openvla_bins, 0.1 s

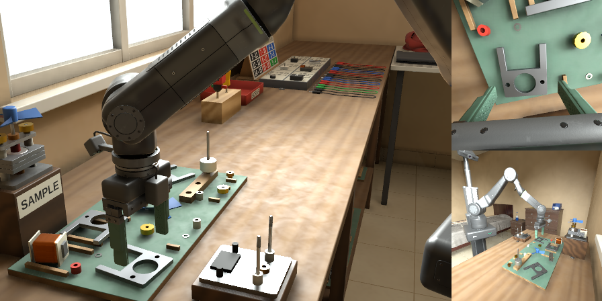R -131 142 774, 1 94 35, 47 -31 82, 94. Base. Camera 466, 0 -94 -35

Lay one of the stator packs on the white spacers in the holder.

127 129 128 128 128 128 217 128 128 128
